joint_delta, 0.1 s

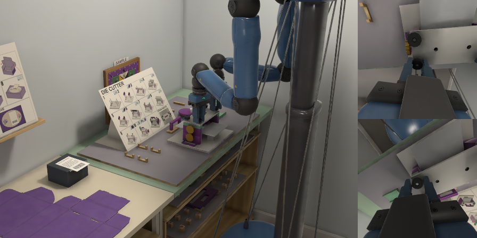R joints -29 -13 116 0 -104 -133, 320 -81 148, 0 0 -100, 30 95 0, 34. L joints -28 -13 117 0 -104 13, 319 88 148, 0 0 -100, -26 -96 0, 26. Torso joints 831. Base. Camera -625 1845 1001, 47 -79 -39, -86 -52 1

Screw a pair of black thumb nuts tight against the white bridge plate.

R500500499500500330466 L500500500500500500474 B500500500
